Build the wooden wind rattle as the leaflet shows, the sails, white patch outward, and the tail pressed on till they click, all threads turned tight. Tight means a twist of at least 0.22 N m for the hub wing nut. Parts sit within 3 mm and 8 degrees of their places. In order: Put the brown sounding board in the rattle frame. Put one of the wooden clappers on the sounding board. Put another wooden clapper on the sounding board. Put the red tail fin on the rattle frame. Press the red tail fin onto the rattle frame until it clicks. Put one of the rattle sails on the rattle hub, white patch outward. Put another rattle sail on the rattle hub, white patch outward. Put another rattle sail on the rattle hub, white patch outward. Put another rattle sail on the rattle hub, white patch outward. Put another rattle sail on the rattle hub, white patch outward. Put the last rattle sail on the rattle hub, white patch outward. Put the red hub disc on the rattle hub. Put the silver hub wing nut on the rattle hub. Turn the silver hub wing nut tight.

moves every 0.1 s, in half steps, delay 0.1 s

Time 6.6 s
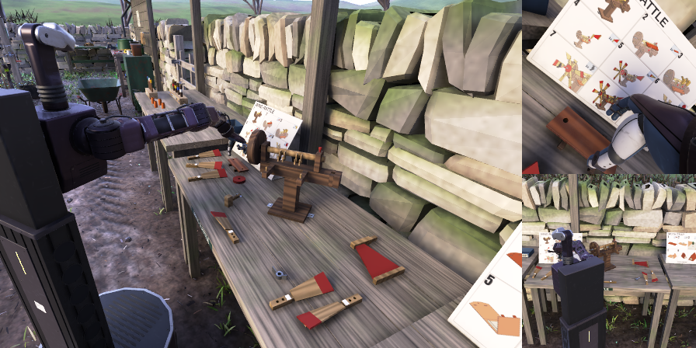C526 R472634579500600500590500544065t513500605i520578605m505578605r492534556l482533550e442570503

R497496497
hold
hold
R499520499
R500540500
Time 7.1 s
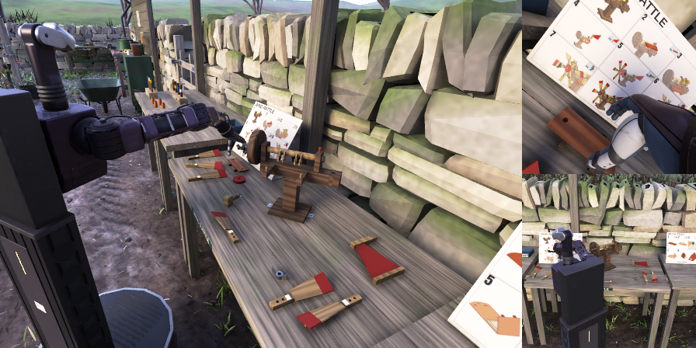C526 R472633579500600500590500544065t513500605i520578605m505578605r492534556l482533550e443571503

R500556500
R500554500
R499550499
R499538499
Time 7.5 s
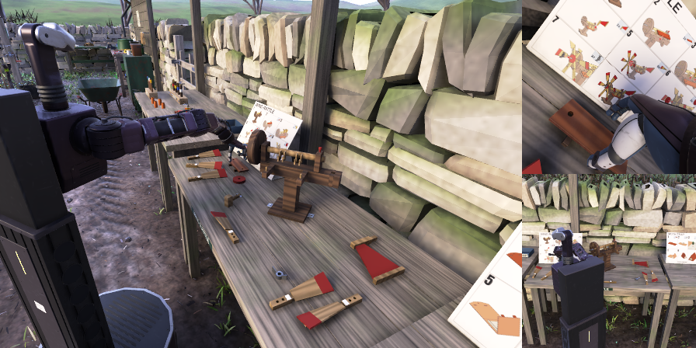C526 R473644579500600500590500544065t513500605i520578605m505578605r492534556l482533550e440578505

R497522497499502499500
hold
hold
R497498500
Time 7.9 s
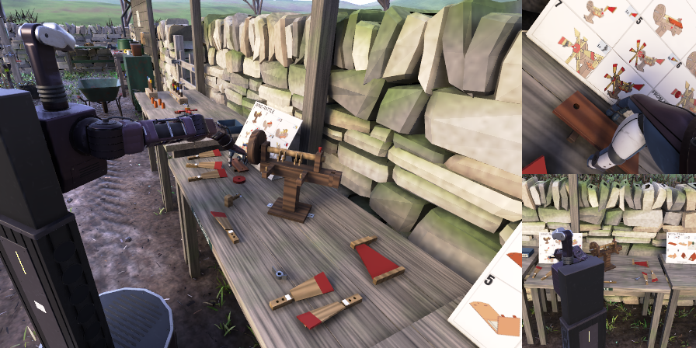C526 R473648579500600499590500544065t513500605i520578605m505578605r492534556l482533550e439581506

hold
hold
Rt500503500i500495500m500495500
R499498499
Rt500504500i500495500m500495500
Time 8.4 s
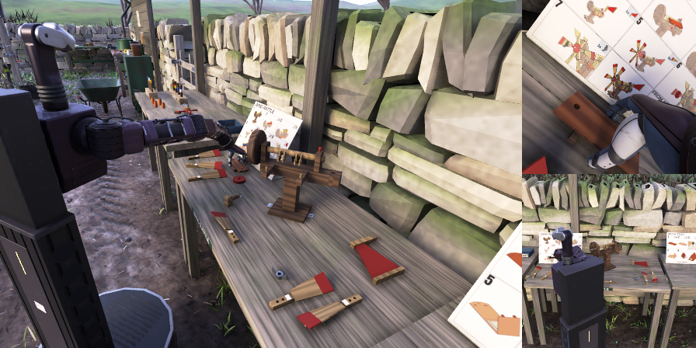C526 R473648579500600499590500544060t513502605i520575605m505575605r492534556l482533550e439581506

Rt500503500i500495500m500495500
Rt500503500i500495500m500495500
Rt500503500i500495500m500495500
Rt500504500i500495500m500495500
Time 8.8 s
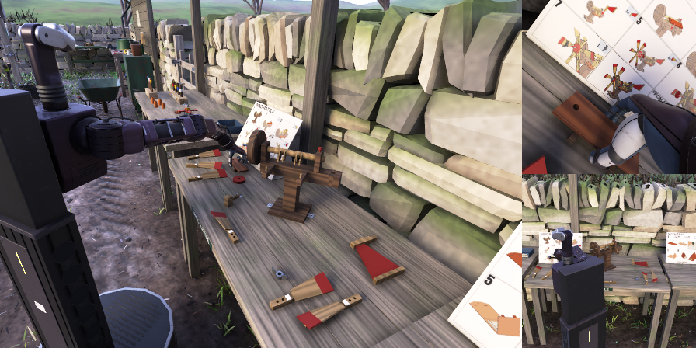C526 R473648579500600499590500544051t513505605i520569605m505569605r492534556l482533550e439581506

Ri500495500m500495500
Rt500503500i500495500m500495500
Rt500504500i500499500m500498500
Rt500514499i500495499m500495498r500500498l500500498
Rt501523497i499492498m500492497l501500498
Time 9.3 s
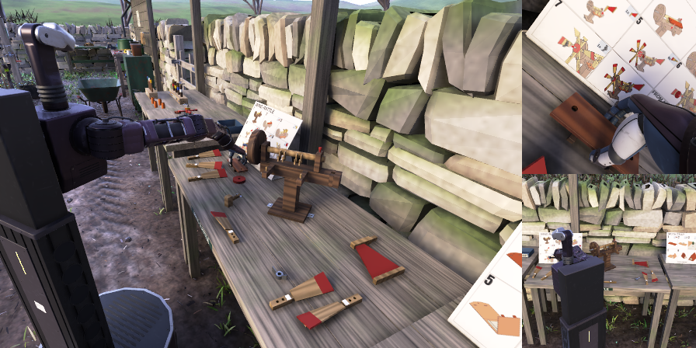C526 R473648579500600499590500544046t513508605i520566605m505566605r492534555l482533549e439581506

R497486500t501524496i499490498m500490497r500500497
R497464500t502524496i499488498m500488497l501501498
R500436497i499487498m500487497r500500498
R503414492501500501500r500500498l500500498
R519406479503500503500r500500498l500500498
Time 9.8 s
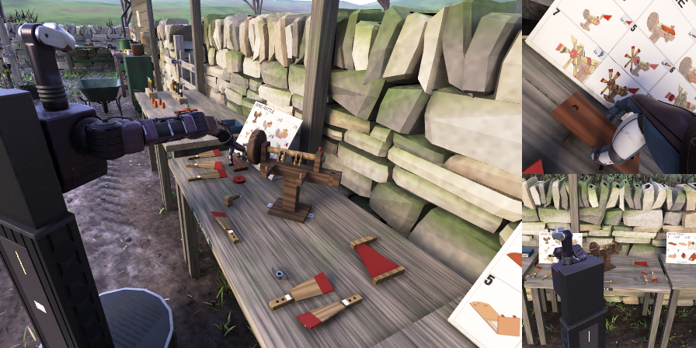C526 R473640579500600500590500544044t513509605i520566605m506566605r492534552l483533547e442574503

R543412455507500507500
R562424437510502510500m499488497r500500498l500500498e565448423
R569430430511504512500e559454418
R562438437510502510500
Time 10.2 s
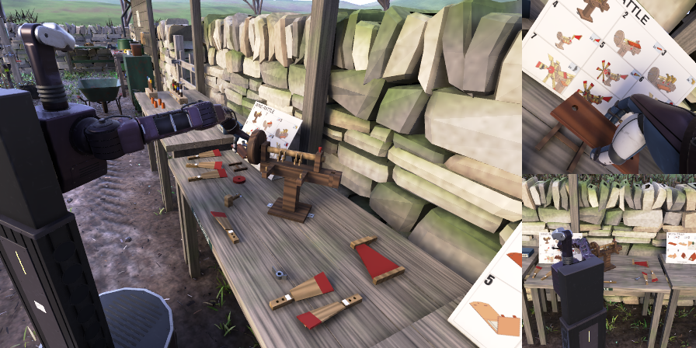C526 R482624570495600505590502543044t513508605i520565605m505566605r492534550l482533545e454563490

R553446446507502507500r500501498l500501499
R540458458506502506500
R529468469504502504500
R517480480503500503500
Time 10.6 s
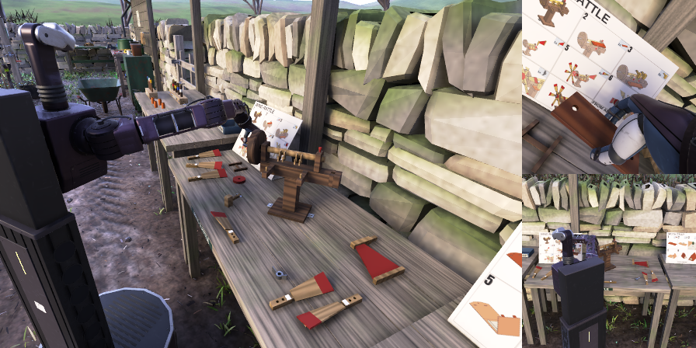C526 R492615562491599509591505542044t513508605i520565605m505566605r492534548l482534544e459560482

hold
Rr499501499l500501499
R497498500
hold
hold
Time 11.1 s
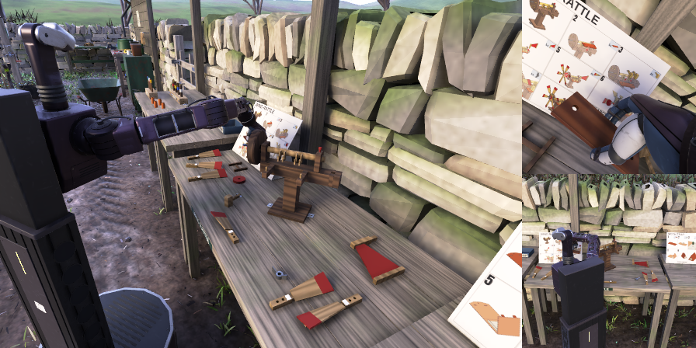C526 R494613559489599511591505542044t513508605i520565605m505566605r491535547l482535543e460560479

R499492499
R497482500e499482501
R497470500e499470501
R496458499e500460500
R497452497e500458500
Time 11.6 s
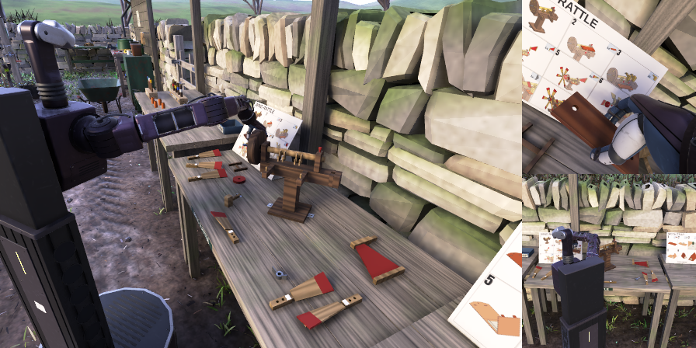C526 R494609559489599511591505542044t513508605i520565605m505566605r491535547l482535543e460555479

R499448499e500458500
R497454500e500460500
R497452500e500456500
R496456499e500456500
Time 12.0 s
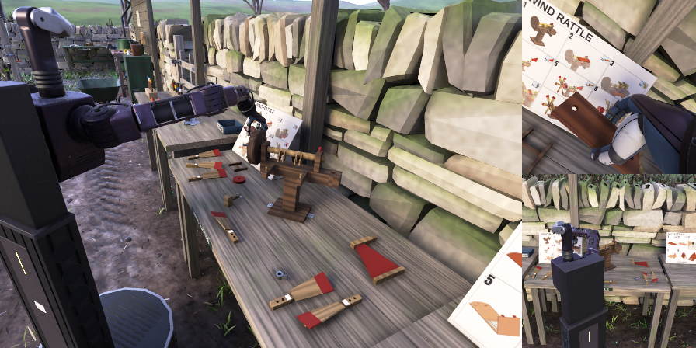C526 R494601559489599511591505542044t513508605i520565605m505566605r491535547l482535543e460548479

R496456499e500460500
R497462497e501464499
R499458499e501462499
R499454499e500458500
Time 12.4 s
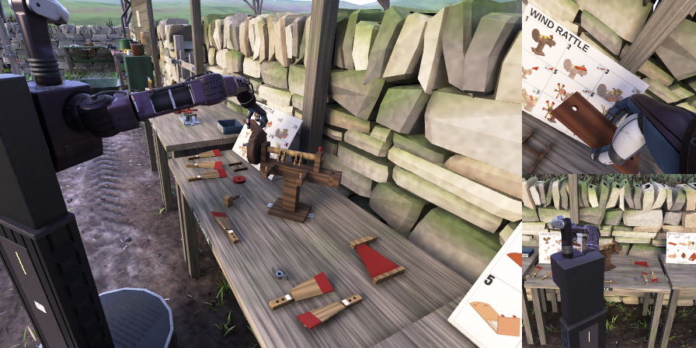C526 R494592559489599511591505542044t513508605i520565605m505566605r491535547l482535543e460538479

R497460500e500462500
R496458499e500460500
R496460499e500462500
R497462500e500466500
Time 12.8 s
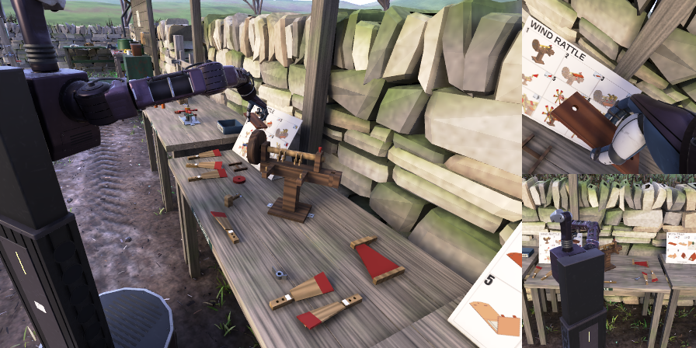C526 R494584559489599511591505542044t513508605i520565605m505566605r491535547l482535543e460530479

R497460500e501464501
R499456499e500456500
R497454497e500456500
R496460499e500462500
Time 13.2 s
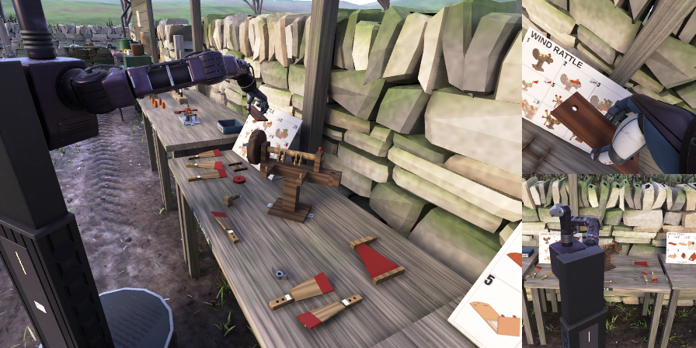C526 R494576559489599511591505542044t513508605i520565605m505566605r491535547l482535543e460522479

R496460499t500524495r500501499e501464499
R497458500e500462500
R497458500e500462500
R496458499e500460500
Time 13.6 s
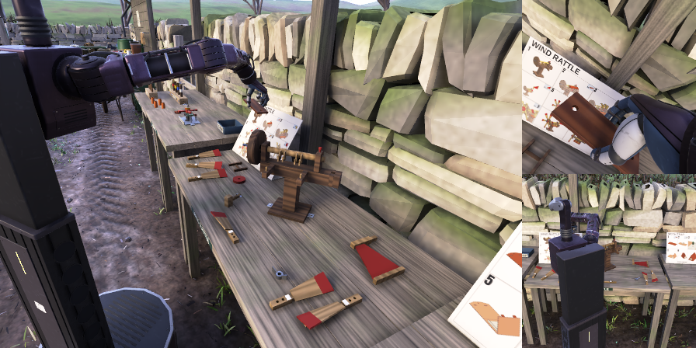C526 R494568559489599511591505542044t512508604i520565605m505566605r491536547l482535543e460515479

R496460499e501462499
R497464497e501460499
R499472499t503524496e501468501
hold
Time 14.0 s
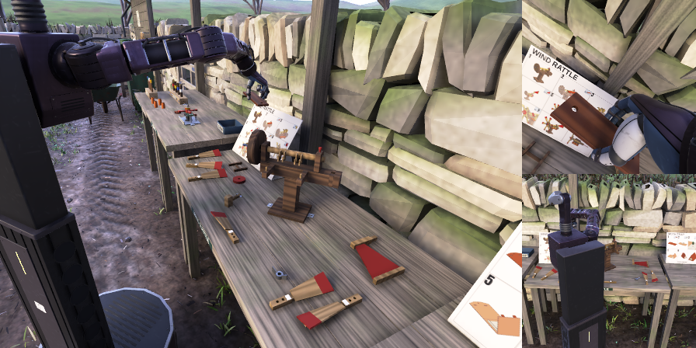C526 R494561559489599511591505542044t512508604i520565605m505566605r491536547l482535543e460507479

hold
R496498499
hold
hold
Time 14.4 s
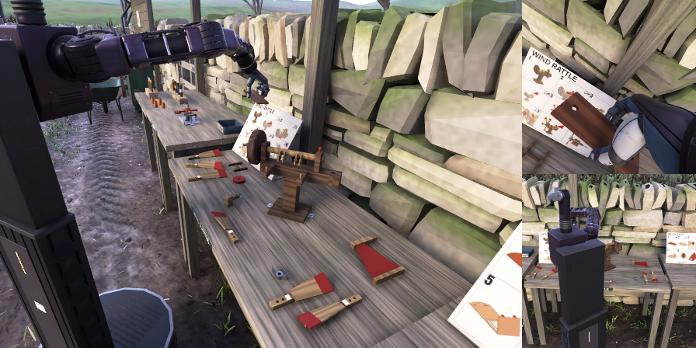C526 R494561559489599511591505542044t513508604i520565605m505565605r491536547l482535543e460507479

hold
R502500484501496507500
R506504469501490513500
R514508448502482520500
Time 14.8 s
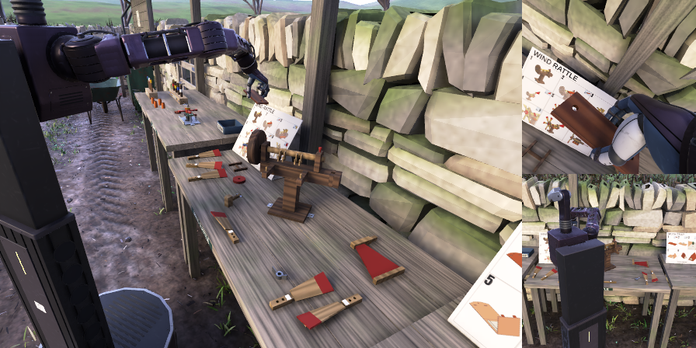C526 R495561557485598511589509544044t513508604i520565605m505565605r491536547l482535543e462508476

R520510434505476526500
R521510421507472530500
R523512411507472530500
R520508400508470526500
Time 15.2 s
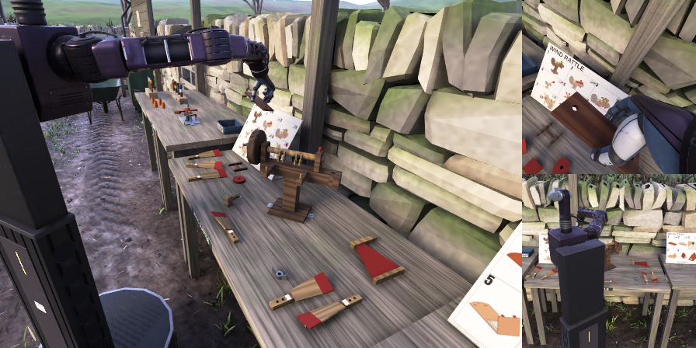C526 R498563545468594510579521557044t513508604i520565605m505565605r491536547l482535543e466511467

R519506390510468521500
R522500382513470513500
R525496379513476504500
R529494380511482495500
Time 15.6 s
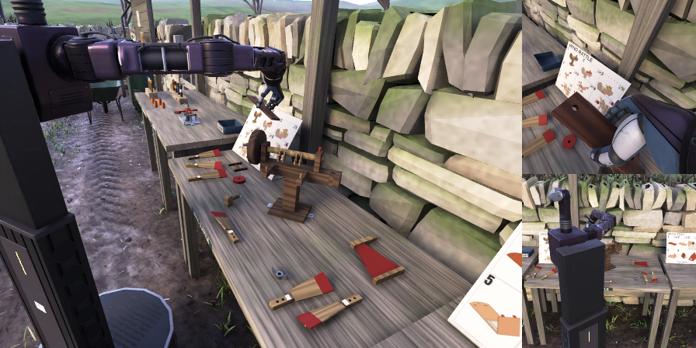C526 R504564520454589509562524575044t513508604i520565605m505565605r491536547l482535543e469517445

R533496382509486489500
R540500386509488483500
R542506388507488479500
R537520389502488473500
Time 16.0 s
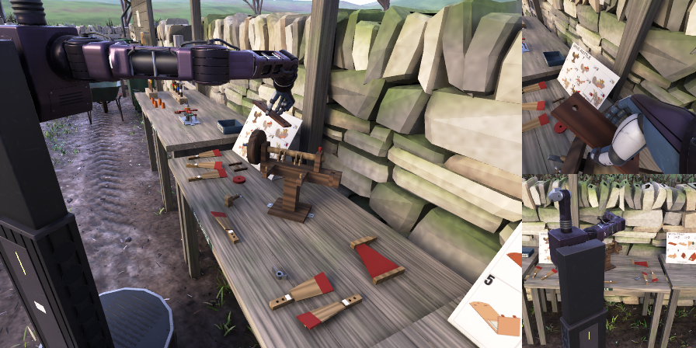C526 R512565498463592511557513581044t513508604i520565605m505565605r491536547l482535543e468519428

R529538392499486470500
R519556398495482466500
R510568407492480466500
R501574418489480466500
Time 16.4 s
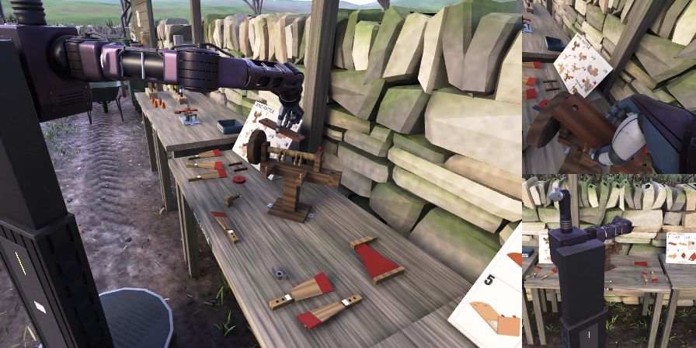C526 R518573480480598507551504586044t513508604i520565605m505565605r491536547l482535543e464520418

R497578428491480467500
R495578449492484474500
R495574472495492486500
R497556491497496494500
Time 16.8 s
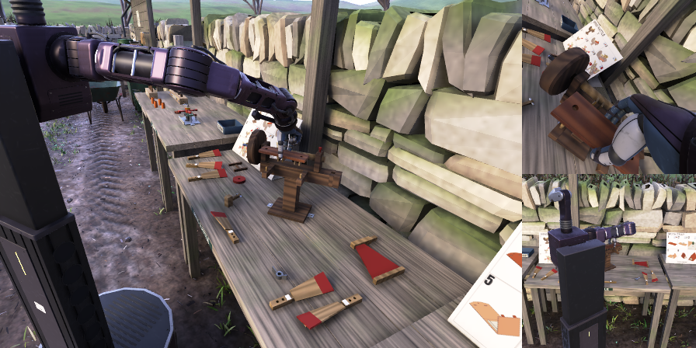C526 R518590466499600500540500592044t513508604i520565605m505565605r491536547l482535543e461520410

R497538500e505514511
R499520501
R497510503
hold
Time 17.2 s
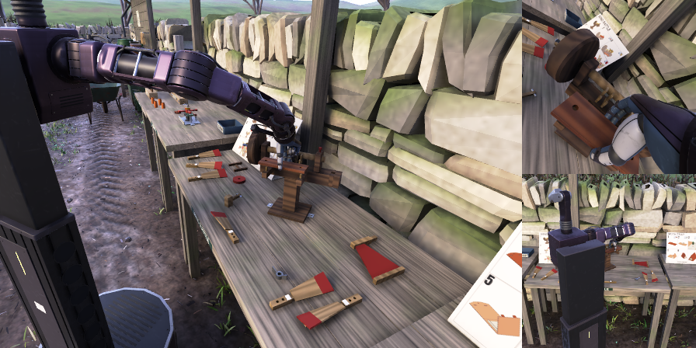C526 R519596466500600500540500592044t513508604i520565605m505565605r491536547l482535543e462522411

R496500501
hold
hold
R497498503t500525496i499488498
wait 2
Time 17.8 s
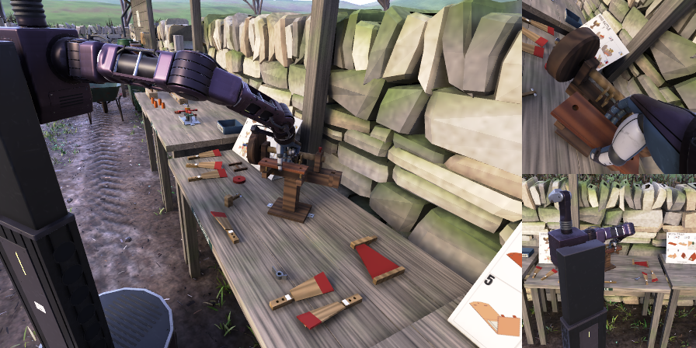C526 R518596466500600500540500592044t513508604i520565605m505565605r491536547l482535543e462522411

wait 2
R497498503
hold
R497498503t503525496
hold
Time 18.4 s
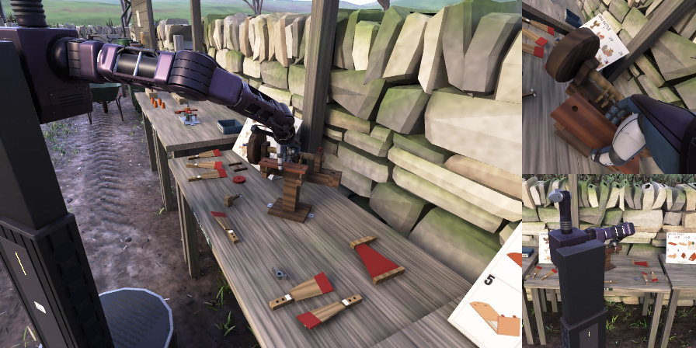C526 R518596466500600500540500592044t512508604i520565605m505565605r491536547l482535543e462522412

hold
R498508507499502499500
R500516508
R500518508499502499500
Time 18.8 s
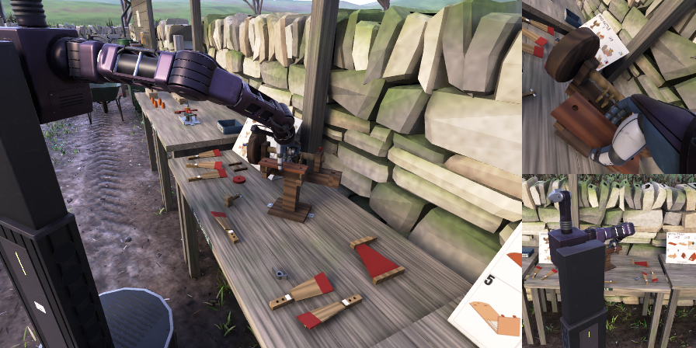C526 R519597467500600500540500592044t513508604i520565605m505565605r491536547l482535543e462523413

R500512506
R499510501
R497508500
R497508500
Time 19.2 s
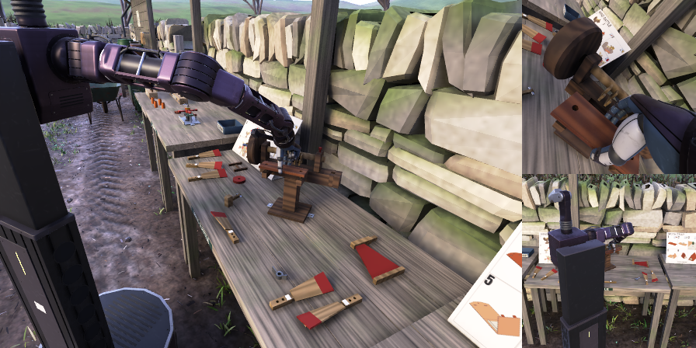C526 R519600467500600499541500591044t513508604i520565605m505565605r491536547l482535543e463523414

R497510503
R497512503
R497510503
R497506503
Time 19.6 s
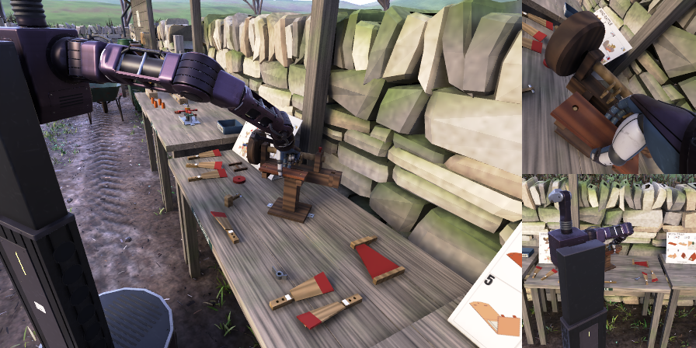C526 R519603467500600499541500591044t512508604i520565605m505565605r491536547l482535543e464524416

R497504503
hold
hold
hold
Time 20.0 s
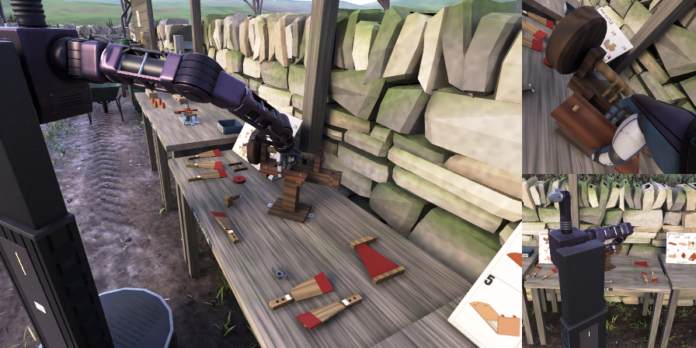C526 R519604468501600499541500591047t512506604i520565605m505566605r491536547l482535543e464524416

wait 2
Rt501513499i500494499m500494499
Rt500499500i500499500m500499500
Rt500498500i500502500m500502500
Rt500496500i500504500m500504500
Rt500495500i500509500m500509500r500500501l500500501
R497498500r500498505l501497503
Rt500499500r500499504l500499503
Rt500502500r500499506l501499505
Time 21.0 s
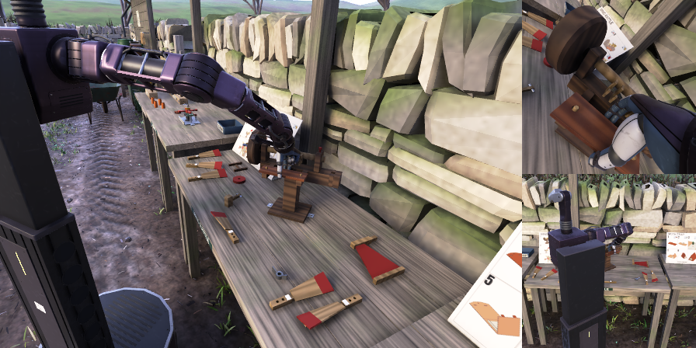C526 R519604468500600499541500591060t512501604i520574605m505574605r491535549l482534544e464524416

Rl500500504
Rr500499504
Rl500499502
hold
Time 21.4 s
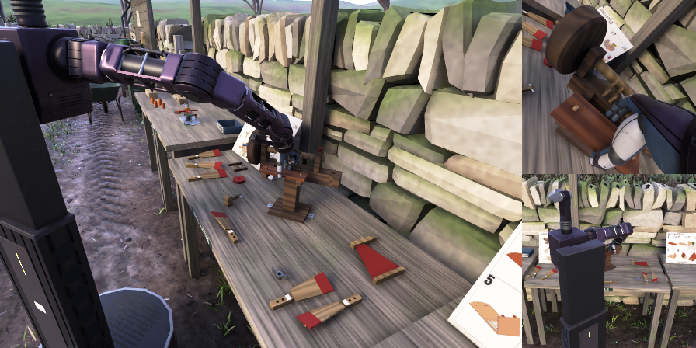C526 R519604468500600499541500591059t512503604i520575605m505575605r491534554l482533549e464524416

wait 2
R496488501
R496470501
R496446501
R496428501
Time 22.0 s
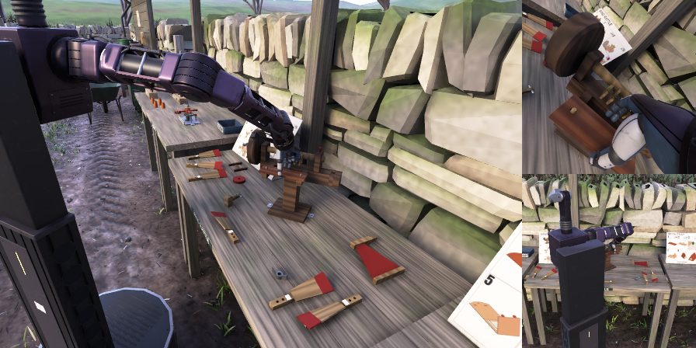C526 R519599468500600499541500591059t512503604i520575605m505575605r491534555l482532550e463523413

R483418500
R458422496
R432430493
R414440491
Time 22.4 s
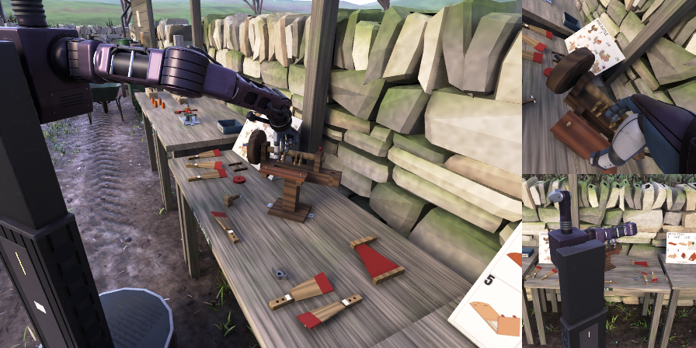C526 R512584467501600499541500591059t512503604i520575605m505575605r491534555l482532550e457519403

R407446490e450480434
R408454491
R418458493
R431466495
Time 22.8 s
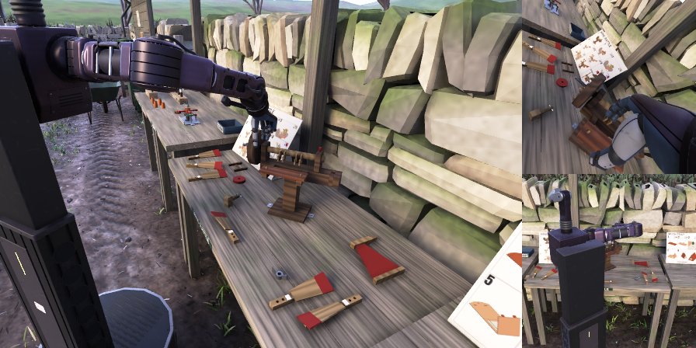C526 R495574464501600499541500591059t512503604i520575605m505575605r491534555l482532550e448515391

R445472498
R460480499
R475488500
R487494501
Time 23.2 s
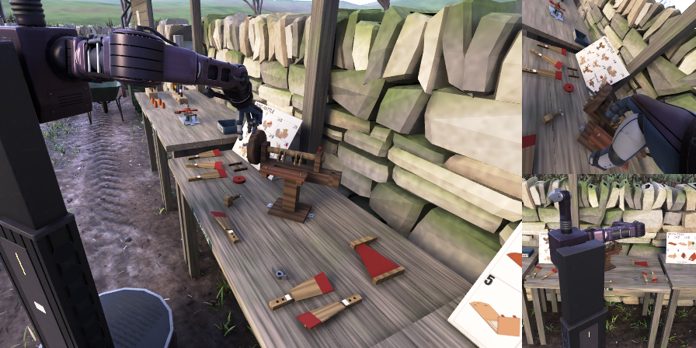C526 R487570463501600499541500591059t512503604i520575605m505575605r491534555l482532550e443512387

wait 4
R499500504
hold
hold
hold
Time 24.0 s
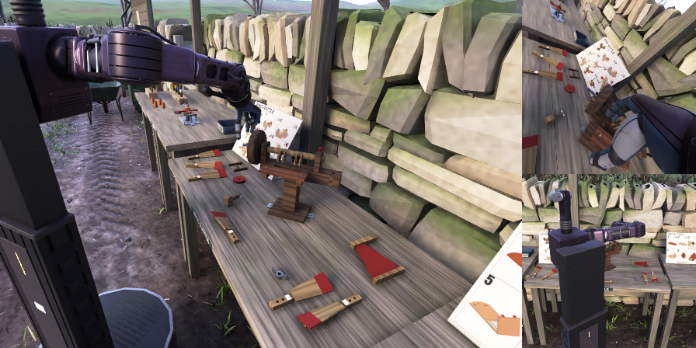C526 R487570463500600499541500591059t512503604i520575605m505575605r491534555l482532550e443512387

B502498501
R499500501 B506491506
B514481513
R507504504 B521471519
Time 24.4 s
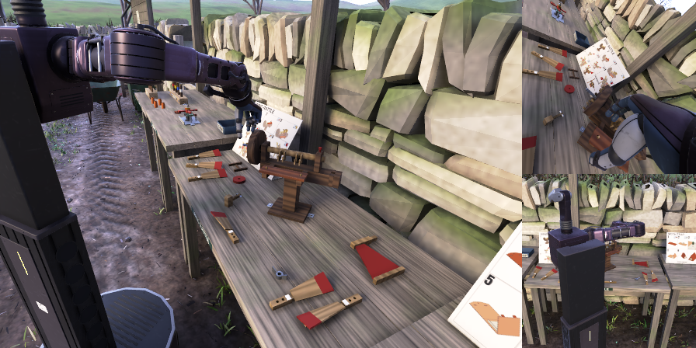C526 R490569466501600500539500592059t512503604i520575605m505575605r491534555l482532550e449512390

B528462525
B533455529
B537451533
B539449534
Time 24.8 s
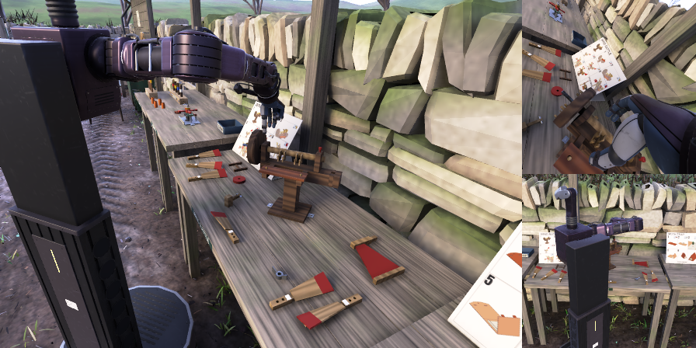C526 R511570483500600500531500595059t512503604i520575605m505575605r491534555l482532550e475512404

B540448535
B538449534
B535453532
B532457529
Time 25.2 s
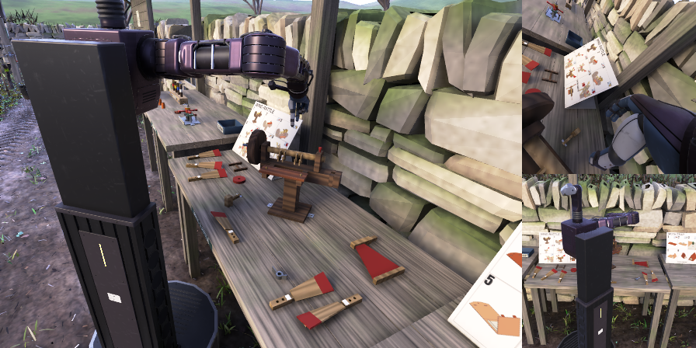C526 R531570503500600499523500597059t512503604i520575605m505575605r491534555l482532550e498512418

B527465524
B520473518
B513482512
B505492505
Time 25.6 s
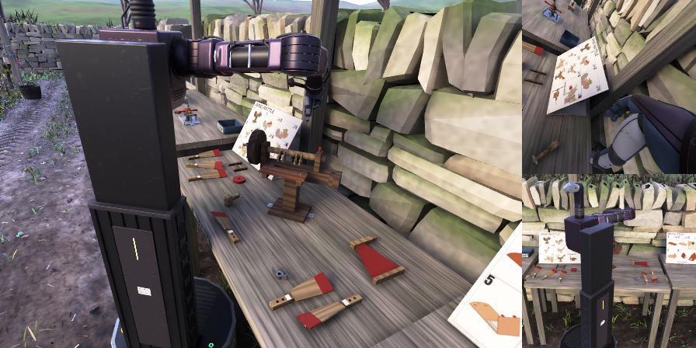C526 R544570521500600499516501599059t512503604i520575605m505575605r491534555l482532550e521512435

hold
hold
hold
hold
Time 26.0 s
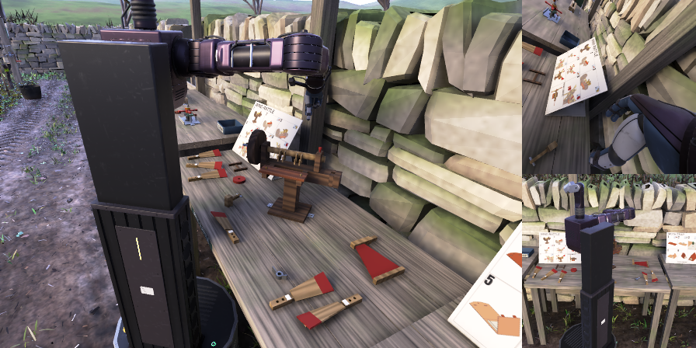C526 R543570520501600500516500599059t512503604i520575605m505575605r491534555l482532550e522512435

hold
hold
hold
hold
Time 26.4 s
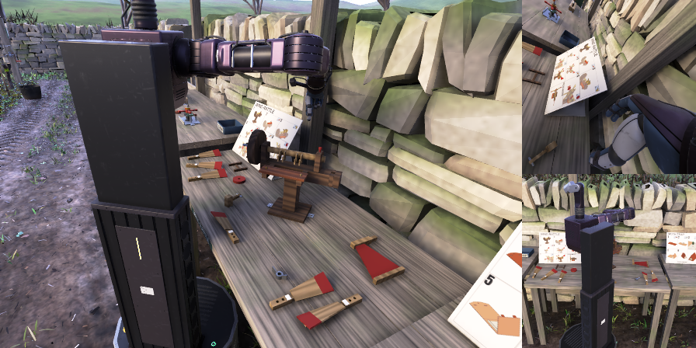C526 R544570520501600500516500599059t512503604i520575605m505575605r491534555l482532550e522512435

R501504507500492500500
R507508513499484501500
R511514520497476503500
R511518523497468503500
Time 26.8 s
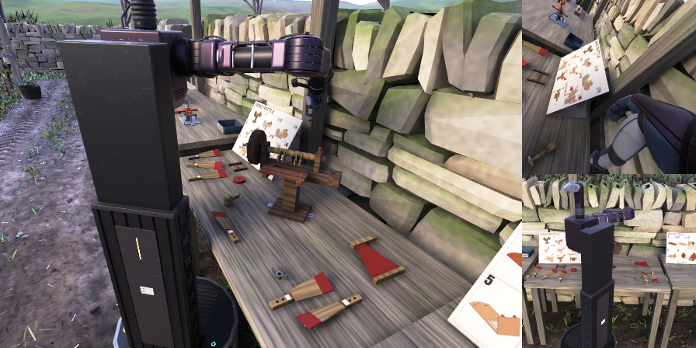C526 R545571522500600499507501600059t512503604i520575605m505575605r491534555l482532550e524514438

R507524519497462503500
R503526511499460501500
R494530500500460503500
R485536490503460503500
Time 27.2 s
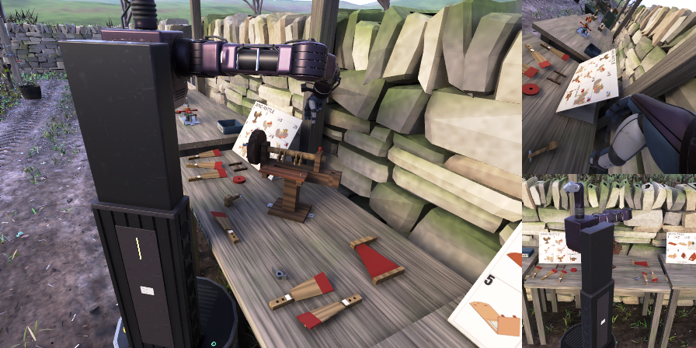C526 R547576524498600497484502599059t512503604i520575605m505575605r491534555l482532550e527516443

R480544483503460503500
R480550486504460501500
R485560493503460500500
R487568501504460496500
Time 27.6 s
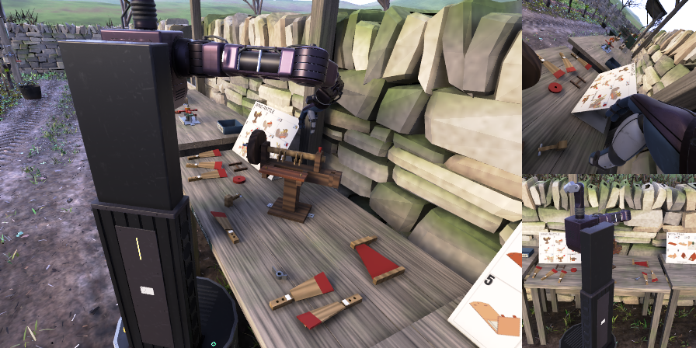C526 R543585521497600499458499591059t512503604i520575605m505575605r491534555l482532550e528519446

R489576508504460493500
R490582513504460493500
R488588514503460494500
R488594514501460496500
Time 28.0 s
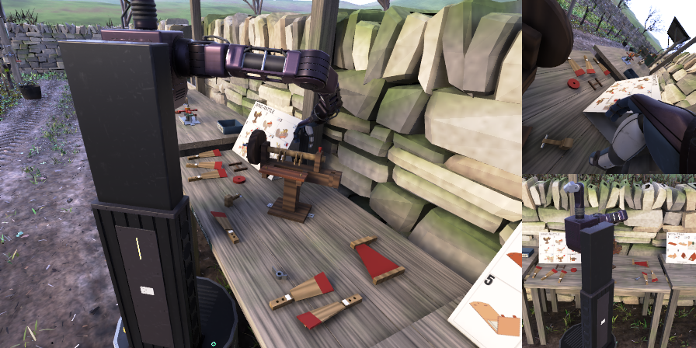C526 R541602523500600502433499574059t512503604i520575605m505575605r491534555l482532550e532523459

R487596510500460497500
R486594508499462499500e508530603
R486584505497466500500e499544585
R484572504497472500500e495552566
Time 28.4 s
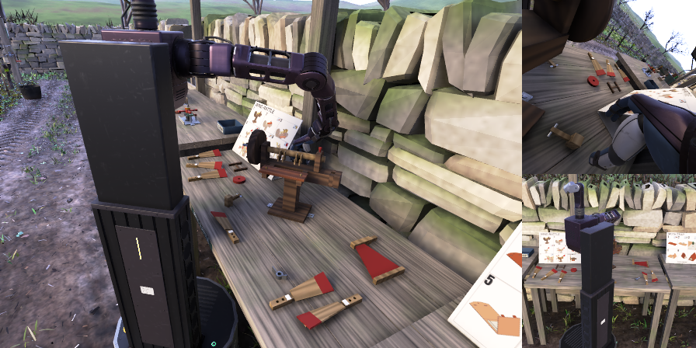C526 R539621525500600501416500555059t512503604i520575605m505575605r491534555l482532550e534528478

R487550498499482501500e492540541
R492532500500488500500e493530521
R494516500
R497510500499496499500
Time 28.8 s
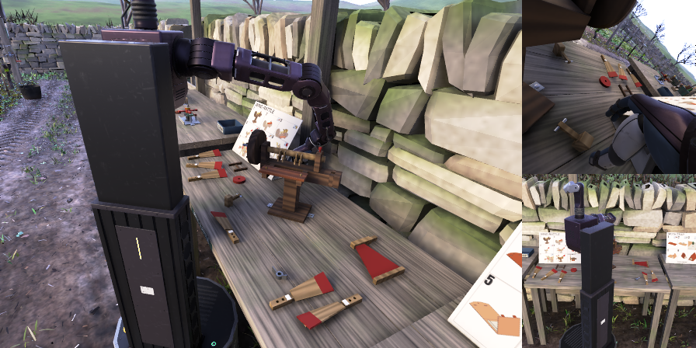C526 R538629525500600500411499546059t512503604i520575605m505575605r491534555l482532550e533535483

R497504500
hold
hold
hold
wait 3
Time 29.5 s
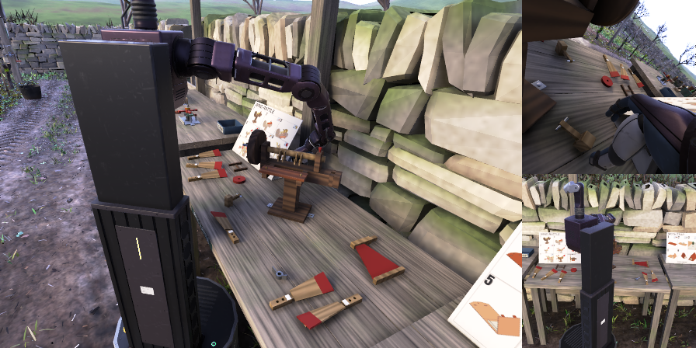C526 R538629525500600500411500545059t512503604i520575605m505575605r491534555l482532550e533535484

R499498499
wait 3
R497518500t500511500i500494500m500489500
R497540497e490540515
R497556500t500505500i500494500m500495500e483558520
R497558497t500504500i500494500m500497500e480564517
